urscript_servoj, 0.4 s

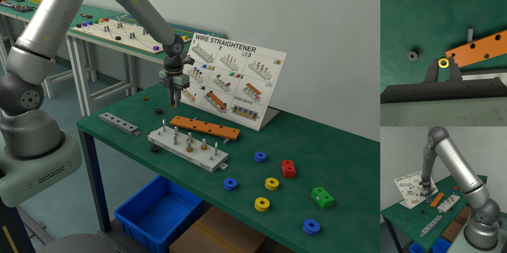R joints -1 35 -18 107 16 40 -27, 526 -112 78, 0 0 -100, 1 -100 0, 20. Torso joints 483. Base. Camera -240 -802 627, 66 53 -54, 63 -78 1
servoj([-0.0145, 0.6133, -0.3102, 1.8704, 0.2805, 0.6988, -0.4735])
rq_move(209)
set_torso([0.483])
set_base([0.000, 0.000, 0.0000])

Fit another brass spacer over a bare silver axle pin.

servoj([0.1180, 0.5007, -0.3274, 2.0189, 0.2558, 0.6632, -0.6262])
rq_move(255)
set_base([0.000, 0.000, 0.0001])
